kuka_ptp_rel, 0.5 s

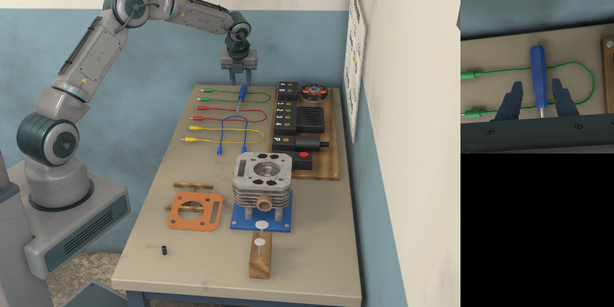R joints 1 46 -23 72 37 54 120, 730 -126 896, 30 14 -94, 42 -91 0, 39. Torso joints 434. Base. Camera -614 -989 1619, 70 48 -53, 55 -84 -3

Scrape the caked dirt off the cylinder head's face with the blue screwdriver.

PTP_REL {A1 0.52, A2 2.51, A3 0.82, A4 -0.81, A5 0.83, A6 -1.71, A7 -0.64}
SET_base({forward 0.3, left 0.0, turn_left -0.01})
